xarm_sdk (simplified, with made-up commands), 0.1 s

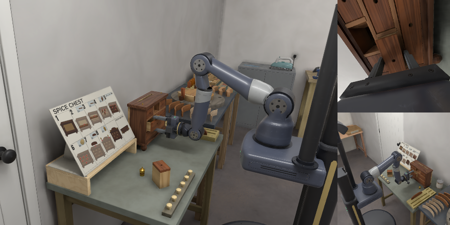R 631 -35 140, 100 -1 0, 0 0 -100, 57. Base. Camera 103 1152 685, 34 -88 -35, -92 -38 5
arm.set_servo_cartesian([631.5, -35.4, 139.8, -89.9, 0.1, -90.4])
arm.set_gripper_position(438)
base.move(0.0, 0.0, 0.0)

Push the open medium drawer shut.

arm.set_servo_cartesian([630.1, -34.9, 138.9, -89.8, 0.1, -90.4])
base.move(0.1, 0.0, 0.0)
